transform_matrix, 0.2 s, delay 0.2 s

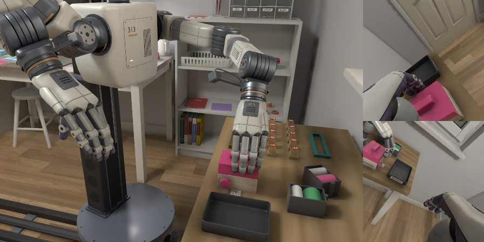R 377 -501 958, 0 0 -100, 100 0 0, 96, tips 15 -12 123, 21 106 124, 4 106 125, -13 107 122, -28 104 102. L 596 -236 853, 0 0 -100, -25 97 0, 78, tips 15 -2 125, 21 -94 126, 4 -96 125, -12 -96 122, -28 -98 106. Base. Camera 784 -842 1218, -46 79 -40, 87 50 0
right matrix: 0.000 1.000 -0.001 0.377 1.000 0.000 0.000 -0.501 0.000 -0.001 -1.000 0.958; gripper: 0.096; thumb: 0.015 -0.012 0.123; index: 0.021 0.106 0.124; middle: 0.004 0.106 0.125; ring: -0.013 0.107 0.122; little: -0.028 0.104 0.102
left matrix: -0.968 -0.252 -0.005 0.596 -0.252 0.968 -0.002 -0.236 0.005 0.000 -1.000 0.853; gripper: 0.078; thumb: 0.015 -0.002 0.125; index: 0.021 -0.094 0.126; middle: 0.004 -0.096 0.125; ring: -0.012 -0.096 0.122; little: -0.028 -0.098 0.106
base: 0.000 0.000 0.000

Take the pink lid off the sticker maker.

right matrix: 0.000 1.000 0.000 0.377 1.000 0.000 0.000 -0.502 0.000 0.000 -1.000 0.958
left matrix: -0.968 -0.252 -0.005 0.596 -0.252 0.968 -0.002 -0.236 0.006 -0.001 -1.000 0.846; gripper: 0.067; thumb: 0.015 -0.007 0.124; index: 0.021 -0.087 0.126; middle: 0.004 -0.088 0.125; ring: -0.012 -0.088 0.122; little: -0.027 -0.082 0.110
